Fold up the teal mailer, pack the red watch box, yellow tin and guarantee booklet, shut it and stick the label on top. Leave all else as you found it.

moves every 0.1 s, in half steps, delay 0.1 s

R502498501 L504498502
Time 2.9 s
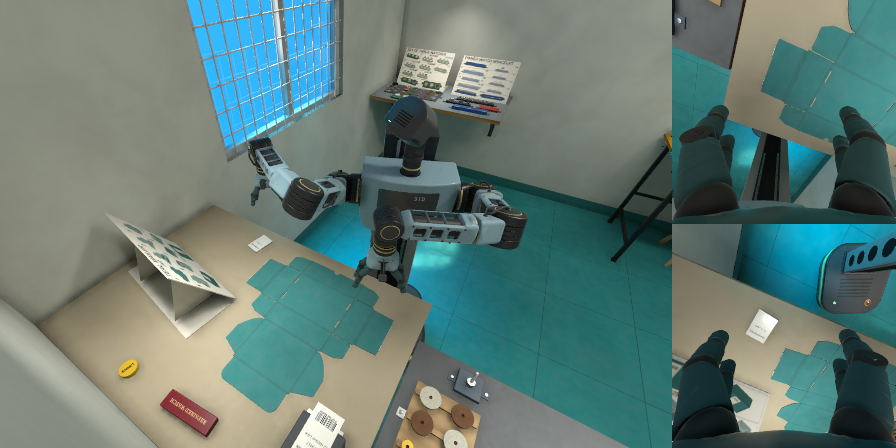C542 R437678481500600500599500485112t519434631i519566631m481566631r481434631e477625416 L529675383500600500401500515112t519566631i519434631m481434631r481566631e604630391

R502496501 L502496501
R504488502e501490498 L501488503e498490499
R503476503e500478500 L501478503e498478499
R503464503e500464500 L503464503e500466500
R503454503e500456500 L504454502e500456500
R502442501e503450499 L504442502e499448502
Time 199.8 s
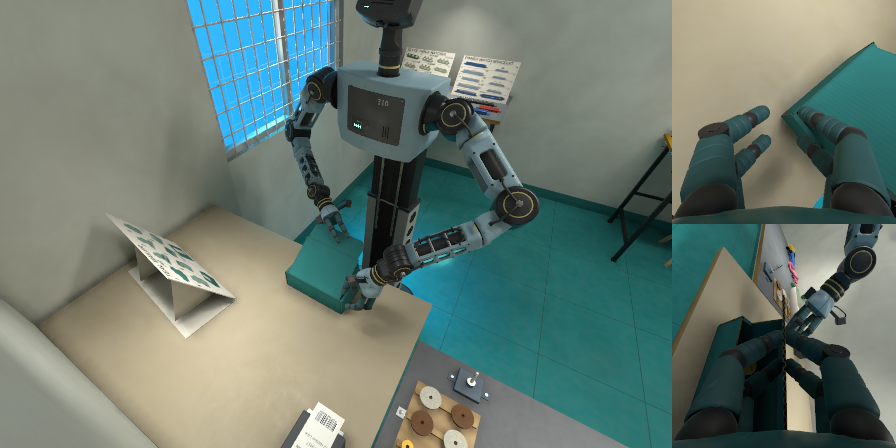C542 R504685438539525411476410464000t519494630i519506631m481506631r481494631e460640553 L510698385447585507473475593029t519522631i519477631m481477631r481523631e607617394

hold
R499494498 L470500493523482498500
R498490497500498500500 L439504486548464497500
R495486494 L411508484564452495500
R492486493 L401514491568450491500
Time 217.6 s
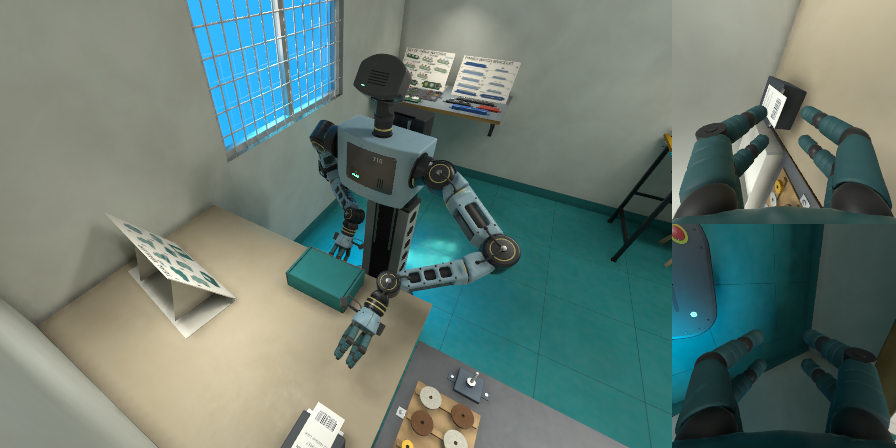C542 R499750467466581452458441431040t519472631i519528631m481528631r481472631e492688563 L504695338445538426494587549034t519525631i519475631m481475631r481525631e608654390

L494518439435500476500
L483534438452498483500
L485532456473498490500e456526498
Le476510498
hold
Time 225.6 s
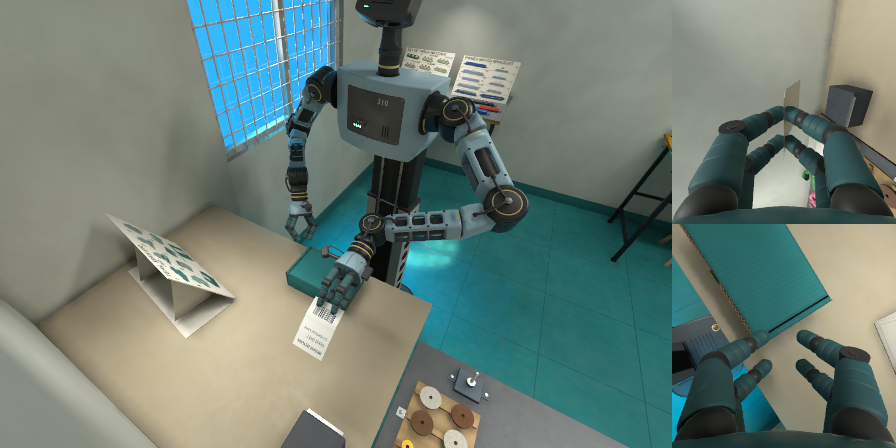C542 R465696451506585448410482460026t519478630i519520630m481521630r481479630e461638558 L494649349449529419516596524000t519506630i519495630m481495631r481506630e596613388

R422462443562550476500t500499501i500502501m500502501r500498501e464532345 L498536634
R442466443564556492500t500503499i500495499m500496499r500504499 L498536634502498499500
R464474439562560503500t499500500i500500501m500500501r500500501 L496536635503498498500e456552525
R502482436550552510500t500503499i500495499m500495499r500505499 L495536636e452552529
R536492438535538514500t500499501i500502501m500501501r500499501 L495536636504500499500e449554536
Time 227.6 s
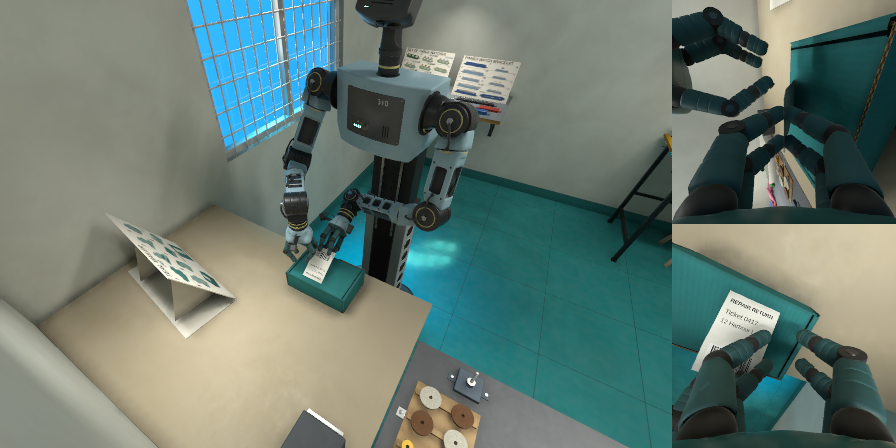C542 R471692424499600500401499511025t519479631i519520631m481521631r481480631e464645501 L490696432453541422521591535000t519506630i519495630m481495631r481506630e573651429

R560538470 L506532511516500491500
R542550479 L505522506512500493500
R524558489
R510554497 L501504502503500498500
R503542500 L501504502503500498500
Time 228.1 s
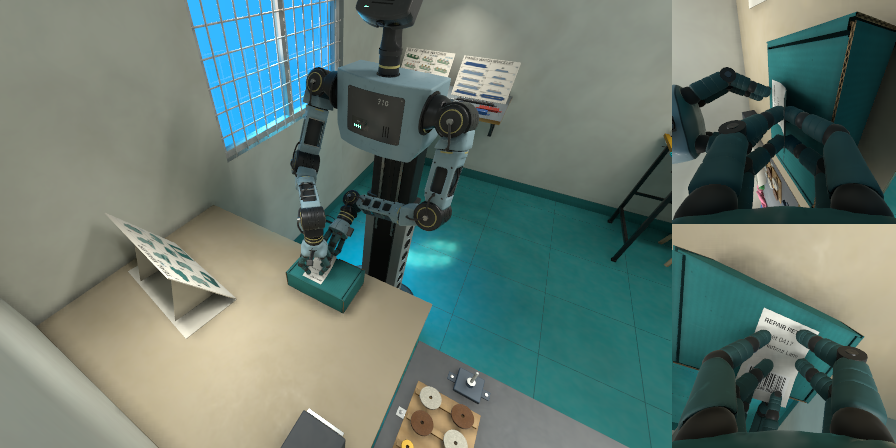C542 R481702419500600500401499511025t519479631i519520631m481521631r481480631e472645495 L491701434455550426526587543000t519506630i519495630m481495631r481506630e573651430

R501534502 L500504503505500496500
R500532503 L501502502
R500528503r500497502 L500500503504500499500
Lt500493497i500512494m500514493r500485492
Rr500496503 L500494500t500498499i500504498m500505498r500495498
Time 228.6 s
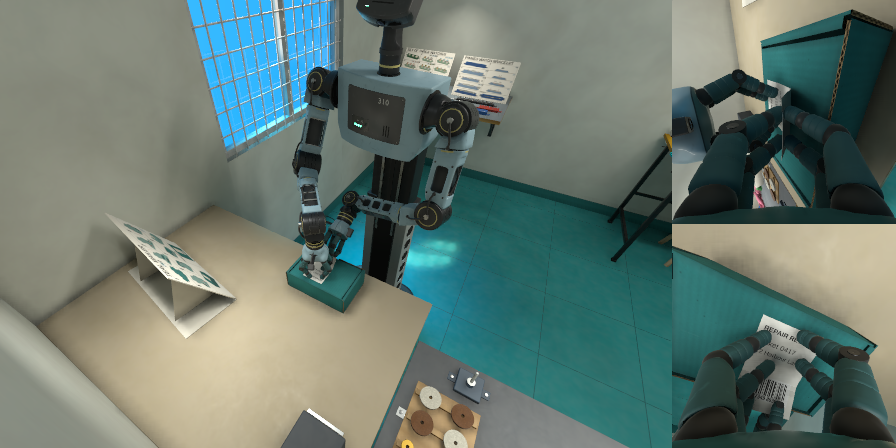C542 R482706418500600499401500511025t519480631i519521631m481521631r481482629e473645494 L491703434456553428528585545000t519507630i519495630m481495631r481507630e573651430

Rr500495503 L500492500t500501500i500499500m500499500r500501500
L500490500t500503500i500497500m500497500r500503500
Rr500494503 L501490502t500499500i500499500m500499500r500500499e495498494
Ri500499501 L501492502t500500499i500498500m500498500r500500499
Rr500493503 L501492502t500503499i500493500m500492500r500503499
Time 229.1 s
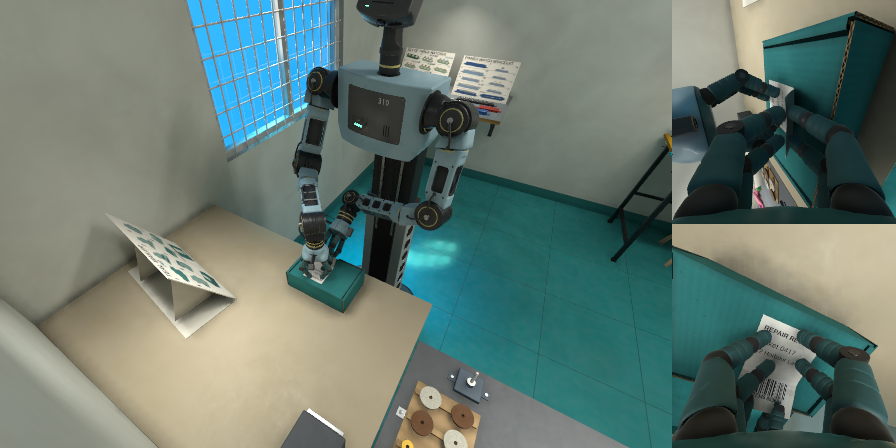C542 R482706418500600499401500511025t519480631i519521630m481521631r481482630e473645494 L491702434456553428527585546002t519511632i519493631m481493631r481512632e574651429

Rr500492503 L501490504t500508499i500489500m500489500r500507499
Ri500499502r500492504 L504488509t500506499i500493500m500493500r500504498
Rr500491504 L509486516t500507499i500493500m500493500r500505498
L514482525t500504499m500495500r500502498
Rr500491504 L521478534t500502498i500496500
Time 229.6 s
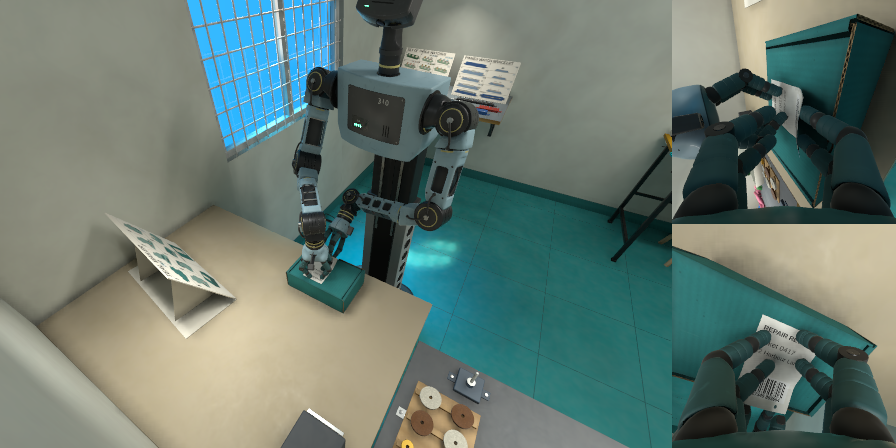C542 R482706418500600499401500511025t519479631i519520631m481521631r481481630e473645494 L491700434456553428527585545026t519524632i519483631m481483631r481524632e573651429

Rr500491504 L529474546i500501500m500502499r500496497
L537470552505502496500t500492498i500508498m500509497r500488496
Ri500505502r500492503 L547464550509502496500t500486497i500515495m500516495r500479494
R495526504501502502500i500507502 L567460523514500492500t500483496i500517493m500517493r500477493
Ri500507502r500494502 L582464483519498488500t500490497i500511495m500510495r500485495e569486456
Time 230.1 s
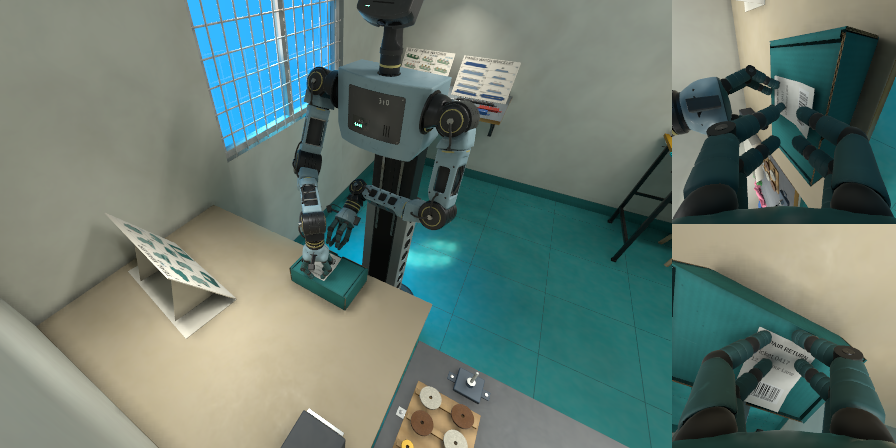C542 R482706418501600499401501511020t518480631i519516631m481520631r481478632e473645494 L499695443456555429529583547011t518518629i519491628m481491628r481513628e577651431

Ri500508502 L596464448520498487500t500505502i500487504m500486504r500510503e587470433
Rt501499500i500509502m500502501 L601464427519500488500i500483506e599454421
Ri500510502 L596466421514500489500t500507503r500511504e601442425
Ri500511503r500495502 L583470428513500490500e589438436
Ri500512503 L554480452
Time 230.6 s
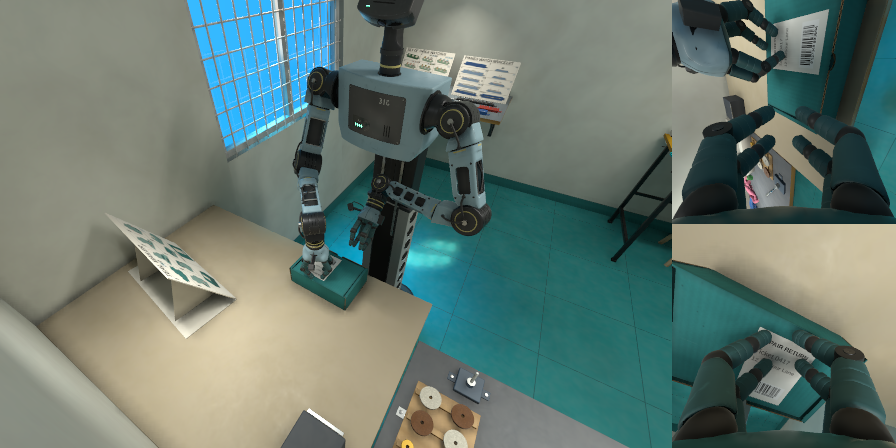C542 R482706418501600499401501511020t519480631i519516630m481520631r481479632e473645494 L520687431461568438536573558022t518520631i519482631m481482631r481518630e596644417

Rt500499501i500512503
Ri500513503 L504496492500498497500r500501500
Ri500514503
Ri500514503m500502502
R494524505t500498501i500514503 Lt500506500i500494500m500494500r500506500
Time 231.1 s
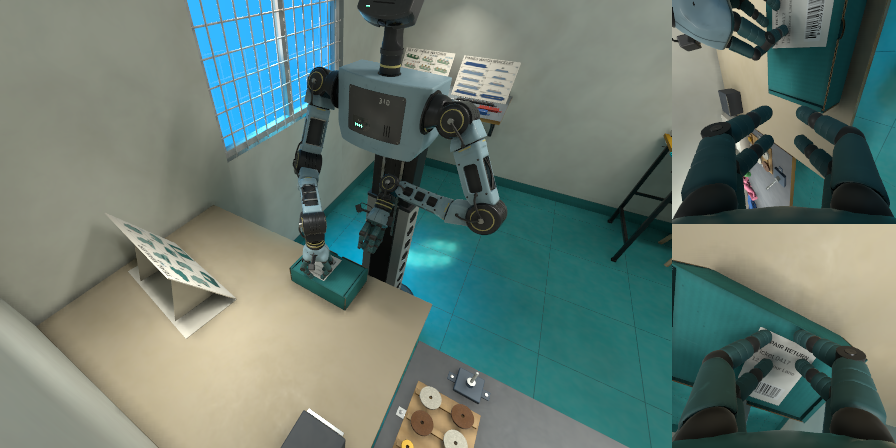C542 R482706418501600499401501511022t519480631i519518630m481520631r481479632e473645494 L525685427463571440537571560024t518520631i519480631m481480631r481520631e603639412

R495508506i500514503e492500506 Lt500518500i500482500m500482500r500518500
R500492513501502502500r500495501 Li500483500m500483500
R513488530501504502500i500512502
R527486550500506500500m500501500r500499500
R532494553500506500500t500501499i500496499m500499499r500503498
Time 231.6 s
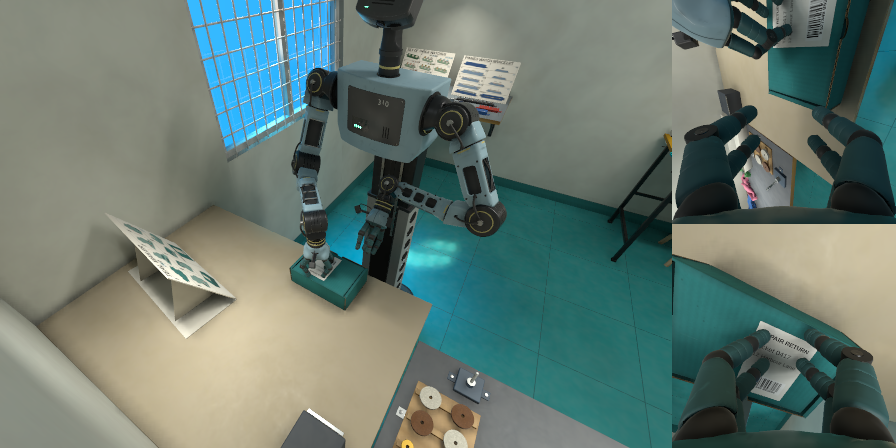C542 R483705421500600500401500512036t519478632i519530633m481522632r481475633e472646496 L524686426463571440537570561058t518537631i519464631m481464631r481536631e603639412

R528504544500506500500i500491498r500504498
R516520525i500490498
R507528510r500502500
R502522503r500501500
R502514503
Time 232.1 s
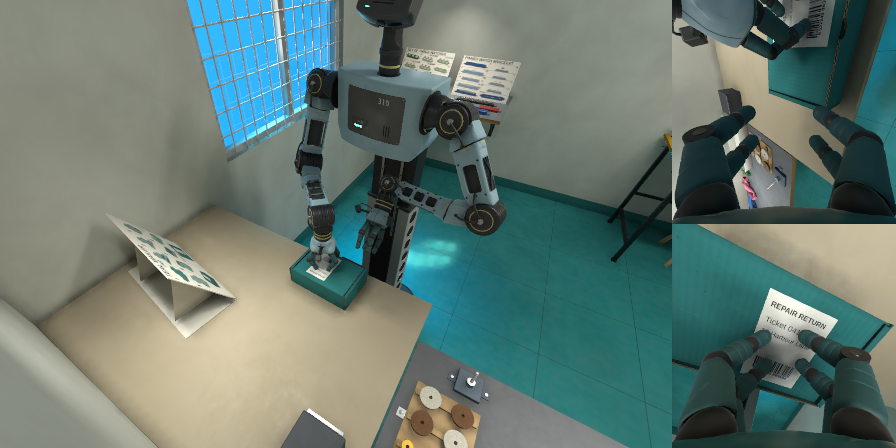C542 R488706428499600499401499516027t519480631i519523631m481521631r481479631e474649503 L525685427463571440537571560059t518538631i519462631m481463631r481538631e603639412

R507498510i500497501
R513484520i500499500m500498499r500502499
R520484530t500503499i500494499m500493498r500507498
R521494534t499500500i500499500m500501500r500501500
R517516530m500502501r500498501
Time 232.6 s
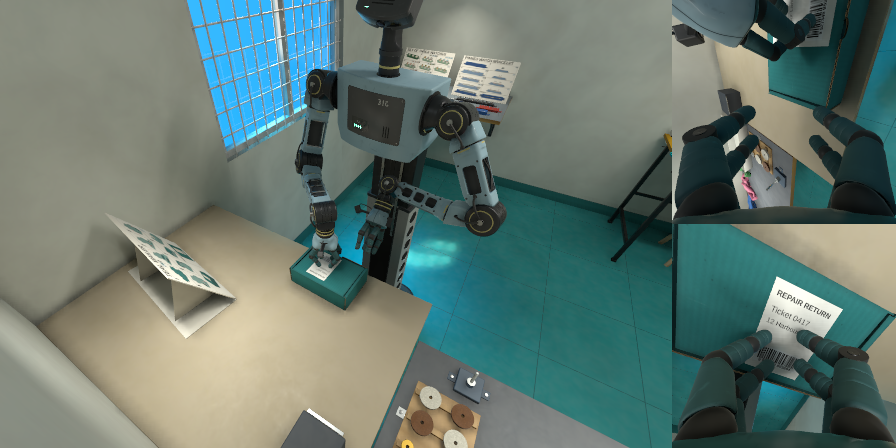C542 R490704431499600499401499515023t519481630i519520631m481518630r481482630e474650505 L524686426463571440537570561059t518538631i519462631m481463631r481538631e603639412

R508526517m500503501r500497501
R502524506
R500510503t500499500m500501500r500499500
R494488505i500502501r500499500e487498500
R483460508t501496501i500504501m500504500r500496500
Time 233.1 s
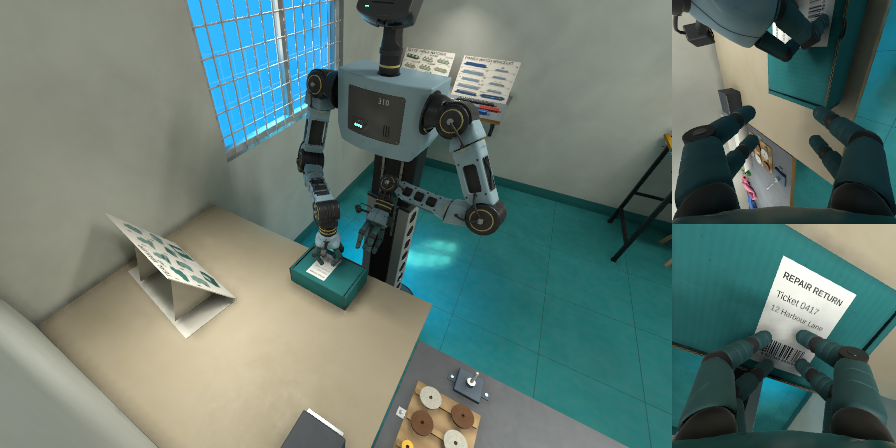C542 R492706433499600499401499516024t518480630i519520630m481520631r481480631e475651508 L525685427463571440537571560059t518538631i519462631m481463631r481538631e603639412

R462432513i500504501r500497500
R444420522t500495500i500505500m500505500r500495500
R422424533t500497500i500503500
R407434539t500496500i500505500m500505500r500495500
R394444545t500497500
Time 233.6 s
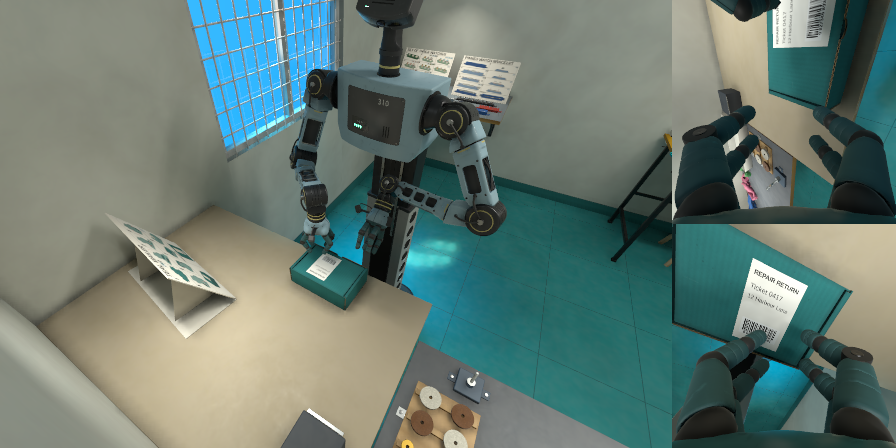C542 R481692437500600499401500516035t519474631i519526631m481526631r481474631e468650511 L525685427463571440537571560059t518538631i519462631m481463631r481538631e603639412

R388452547t500496500i500504500m500504500r500496500
R392458546i500503500m500503500r500497500e443478540
R407462542e451476534
R440474527
R472488513
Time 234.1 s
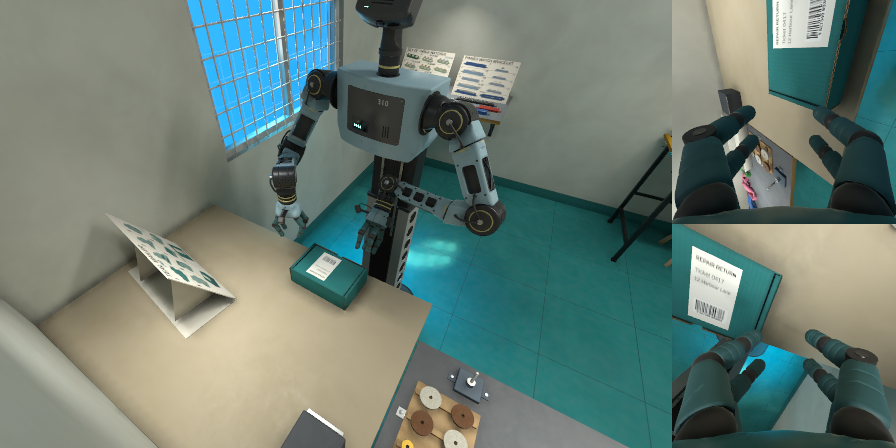C542 R458682447500600499401500515044t519470631i519530631m481530631r481470631e456646521 L524685427463571440537570560059t518538631i519462631m481463631r481538631e603639412

hold
hold
hold
hold
hold
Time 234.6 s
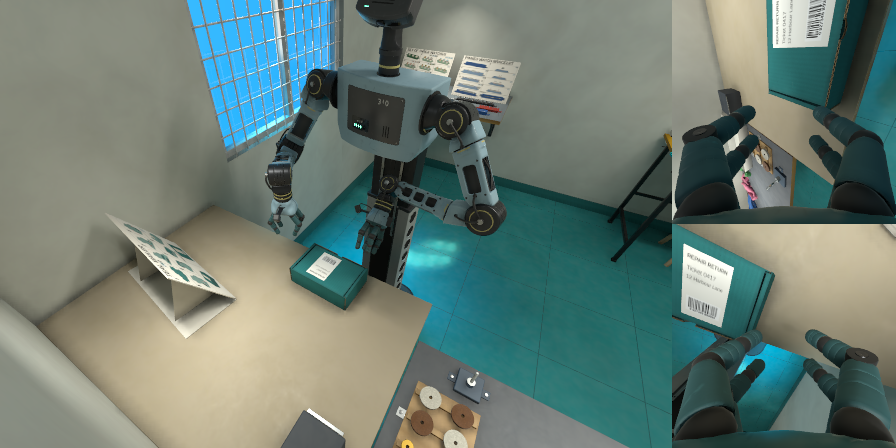C542 R456682448500600500401500515044t519470631i519530631m481530631r481470631e455645522 L525685427463571440537570560059t518538631i519462631m481463631r481538631e603639412

hold
hold
hold
hold
hold
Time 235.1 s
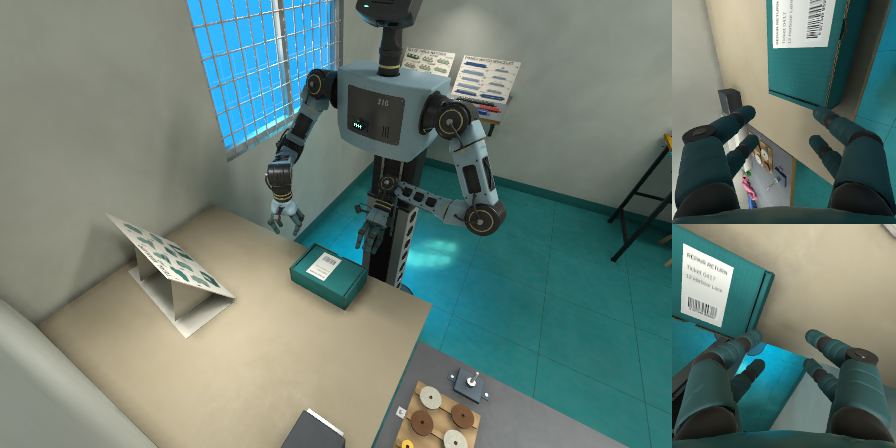C542 R456682448500600500401500515044t519470631i519530631m481530631r481470631e455645522 L524685427463571440537570560059t518538631i519462631m481463631r481538631e603639412

hold
hold
hold
hold
hold
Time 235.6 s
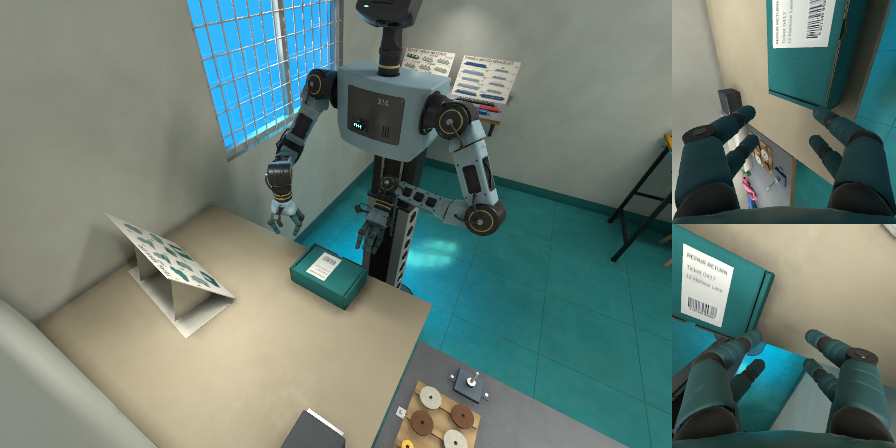C542 R456682448500600500401500515044t519470631i519530631m481530631r481470631e455645522 L524685427463571440537570560059t518538631i519462631m481463631r481538631e603639412

done
